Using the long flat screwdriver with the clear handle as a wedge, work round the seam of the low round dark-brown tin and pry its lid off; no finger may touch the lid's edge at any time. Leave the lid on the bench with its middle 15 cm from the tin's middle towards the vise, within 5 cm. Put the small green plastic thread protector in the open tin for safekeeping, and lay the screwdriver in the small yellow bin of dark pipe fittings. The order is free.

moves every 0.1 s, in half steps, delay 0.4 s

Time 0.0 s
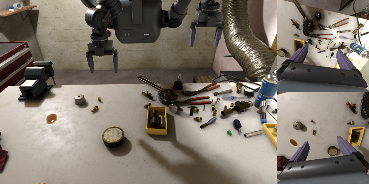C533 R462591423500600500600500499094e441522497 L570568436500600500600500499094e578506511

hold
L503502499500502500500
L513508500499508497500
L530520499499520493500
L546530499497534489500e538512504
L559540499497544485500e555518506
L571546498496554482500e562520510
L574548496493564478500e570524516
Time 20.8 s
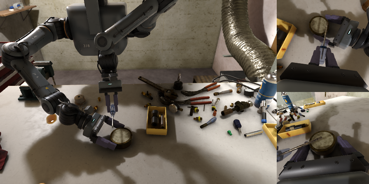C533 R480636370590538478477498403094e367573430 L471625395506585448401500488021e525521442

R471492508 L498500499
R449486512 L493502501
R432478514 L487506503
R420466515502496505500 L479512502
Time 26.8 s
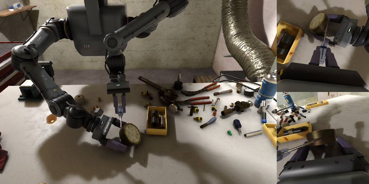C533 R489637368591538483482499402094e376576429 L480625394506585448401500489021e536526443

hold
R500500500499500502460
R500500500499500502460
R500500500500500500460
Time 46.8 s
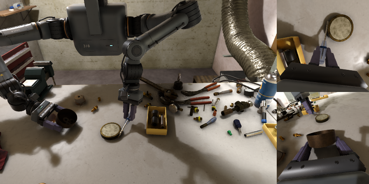C533 R420636393590541483482500402081e317566458 L487634396490597479410500543021e553539447

L457498518
L457500518e467490485
L461500518
L467498517
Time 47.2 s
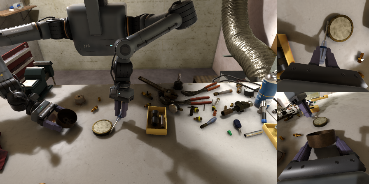C533 R420636393590541483482500402081e317566458 L478635400490597479410500543021e547538443

L471498512
L478496509
L492478503
L505460498
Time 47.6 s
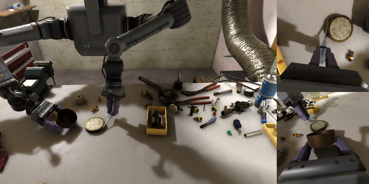C533 R420636393590541483482500402081e317566458 L469634405490597479410500543021e540537440

L510460494
L509470496
L505484498
hold
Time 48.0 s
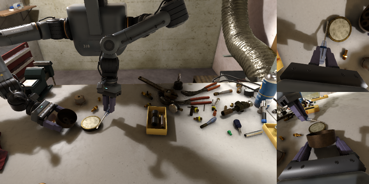C533 R419636393590541483482500402081e317566458 L465631406490597479410500543021e537535439

L500500500
hold
R501498498 L503496499
R506486488 L519488498497496501500
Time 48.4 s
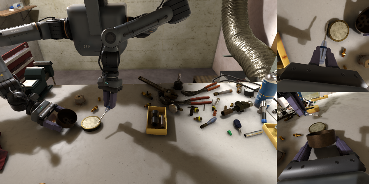C533 R420636393590541483482500402081e317566458 L467626406490597479410500543021e539532442

R516472474 L542476497496492503500
R531462462 L568468495495488502500e559488544
R547460457 L589470494493486501500e571492555
R569472461 L600482493490484502500e579508561
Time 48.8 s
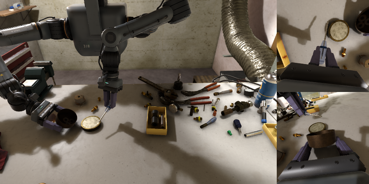C533 R420636393590541483482500402081e317566458 L467625405490597479410500543021e539532442

R588490469501500503500 L607496494490482502500e582522565
R599502474 L610504496490480502500e578532567
R601502474499502502500 L609504493490480502500e573534572
R600504475 L609506493490482502500e565538574
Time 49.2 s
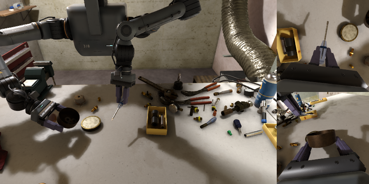C533 R428628384590541483482500402081e322564452 L484619404491596473406501534021e552531450

R600504475501500503500 L605504493490482502500
R591508477502500505500 L585504497492484503500
R577514481501500507500 L560502497495488502500
R554522487501500512500 L530502498
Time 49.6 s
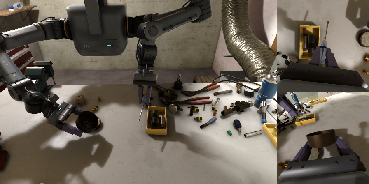C533 R450628377589543483482500402081e337565441 L508620402493593465402501520021e570537465

R536526491501500516500 L510500498
R522522493501502516500 L500498500498500499500
R513518497501502512500
R504510500502500505500
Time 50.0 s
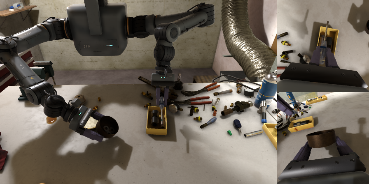C533 R469631373587547484482501402081e355567433 L525621401496591459400500509021e580546479

hold
hold
L500500500
R500500500500500500508 L500500500500500500508
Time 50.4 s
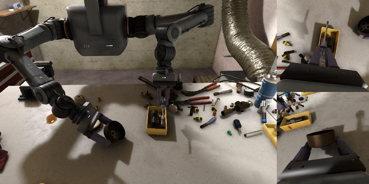C533 R473636371582556484481500402081e364566430 L525621401496591459400500509021e581546479

R500502500502500505500 L500502500
R500504500503500513500 L501506498
R498506499502500521500 L501512498
R496508500505500530500 L500518500
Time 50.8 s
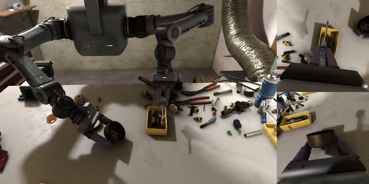C533 R473636371581556485481500402081e365566430 L525621401496591459400500510021e581546479

R495512502505500534500 L500520500
R496510503505500534500 L502522501e502520496
R496508500506500532500 L502522501
R496506500506500532500 L502520501
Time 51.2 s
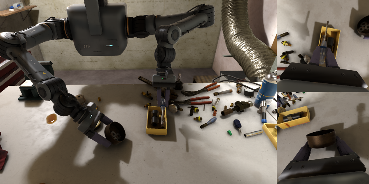C533 R473637371574566486481500402082e368562430 L525623401496591459400500510022e580547479

R497506501505500534500 L501516498
R498504499505500534500 L500514500
R498502499505500534500 L500512500
R497504501504500531500 L500510500
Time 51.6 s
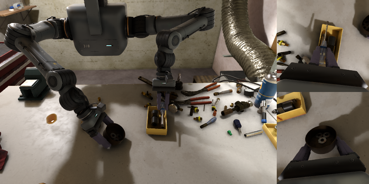C533 R472639372555583490482500402082e380554429 L525628401496591459400500510022e581550478

R500502500503500524500e568514517 L500506500500502500500
R499504502502500517512 L500504500500502500510
R501504503502500510500 L500502500500500500506
hold
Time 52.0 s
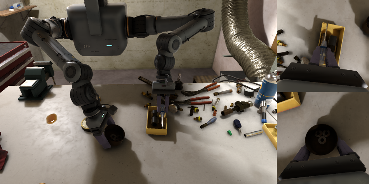C533 R471640372532594494482500402082e398549432 L526631401496591459400500509022e581551478

hold
L500500500
hold
hold
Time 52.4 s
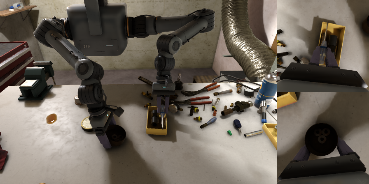C533 R471640372522597496482500402082e409551434 L526632401496591459401500510022e581552478

hold
R500484500 L500484500
R498468499 L503466499
R494450499499500497500 L513452496502498501500
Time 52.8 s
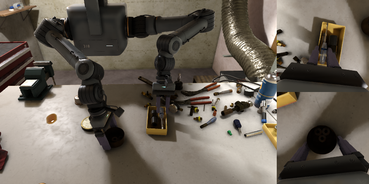C533 R471640372522597496482500402094e409551435 L526632401496591459401500510028e581552478

R483442502499500493500 L528452490504496500500
R460444504497500487500 L556470479509492500500
R437456508498500481500 L582492472513488500500e499490502
R423462514498500474500 L595504468516486499500
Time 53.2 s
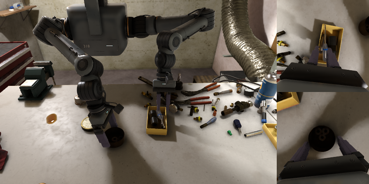C533 R471635372522597496482500402094e409549435 L526627401496591459400500510028e581551479

R416464515497500471500 L599506465516486499503
R413466516497500471500 L601510466516486499500
R413468516495500470500 L602508467516486499500
R412468513495498470500 L601508466516486499500
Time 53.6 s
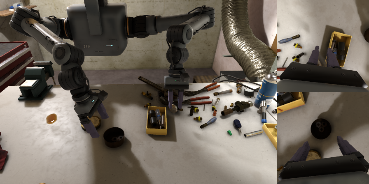C533 R460624374533594494481500402094e390539433 L541622395498594466400499503028e581549480

R415468512497498471500 L599508465514486498500e466482444
R434474511498500477500 L598510467515486497500
R453482507498500486500 L593514469513486497500
R476492503499500493500 L576530474510490498500
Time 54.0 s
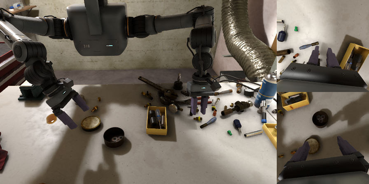C533 R441616378554584489481499402094e355538437 L563623387501598478400499492030e578548474

L560544479508494497500
L541544485
R500500500 L524534488501498498500
L513518496
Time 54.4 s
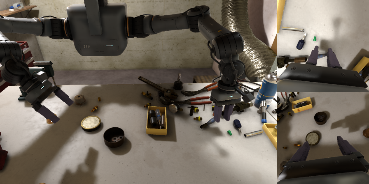C533 R428611380565575487481499402094e335542446 L584626380503599489402501482031e569546461

L504506497
hold
hold
L499514502500498500500
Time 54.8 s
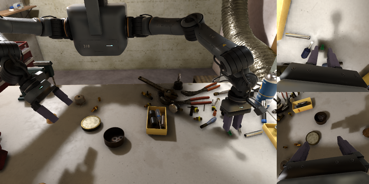C533 R428611380566574487481500402094e333542447 L592635377504600493402503479031e562552450

L501526503500496500500
L501526503500496500500
L503518499
L503510499
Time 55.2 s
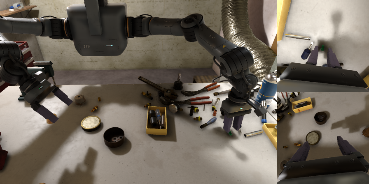C533 R428611380566574487481500402094e333542447 L592635376505600492402503479031e561553450

hold
hold
L500500500500500500497
hold
